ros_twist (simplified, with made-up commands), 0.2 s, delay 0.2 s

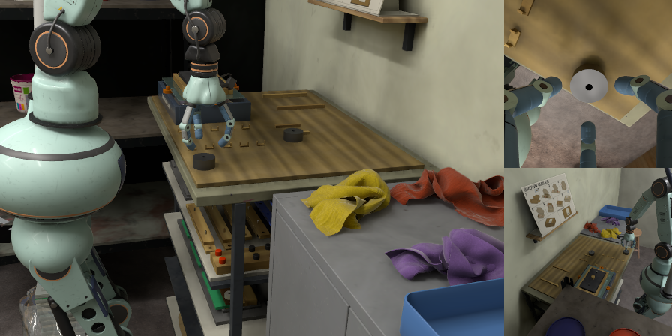R 272 -166 77, 0 1 -100, 7 -100 -1, 64, tips 0 -40 147, 35 20 146, -35 20 147. Base. Camera -3 -1356 495, 29 88 -37, 95 -30 3

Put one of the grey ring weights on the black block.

twist: {linear: {x: -0.001, y: 0.000, z: -0.015}, angular: {x: 0.00, y: 0.00, z: 0.00}}
gripper: {position: 0.064}
thumb: {thumb_x: 0.000, thumb_y: 0.000, thumb_z: 0.000}
index: {index_x: 0.000, index_y: 0.000, index_z: 0.000}
middle: {middle_x: 0.000, middle_y: 0.000, middle_z: 0.000}
cmd_vel: {linear: {x: 0.000, y: 0.000}, angular: {z: 0.00}}
